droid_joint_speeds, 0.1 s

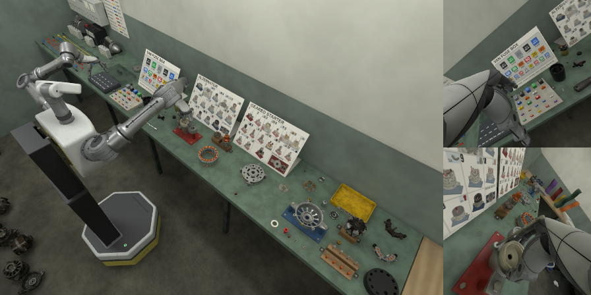R joints 108 31 -119 67 -73 95 -47, 642 -150 127, -16 0 -99, -1 -100 0, 62, tips 12 10 134, 26 87 135, 7 89 136, -11 47 60. L joints -10 85 44 138 87 -89 43, 432 458 305, 0 0 -100, -100 0 0, 104, tips 9 10 133, 25 -112 135, 6 -113 135, -11 -113 131. Torso joints 703. Base. Camera -109 -1127 1254, 49 43 -76, 67 -74 2

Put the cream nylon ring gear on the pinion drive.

[0.00, 0.00, 0.00, 0.00, 0.00, 0.00, 0.00, 0.54, 0.000, -0.039, 0.001, 0.010, 0.025, -0.004, 0.002, 0.019, 0.007, 0.000, 0.000, 0.000, 0.00, 0.00, 0.00, 0.00, 0.00, 0.00, 0.00, 0.00, 0.000, 0.000, 0.000, 0.000, 0.000, 0.000, 0.000, 0.000, 0.000, 0.000, 0.000, 0.000, 0.000, 0.000, 0.000, 0.00]
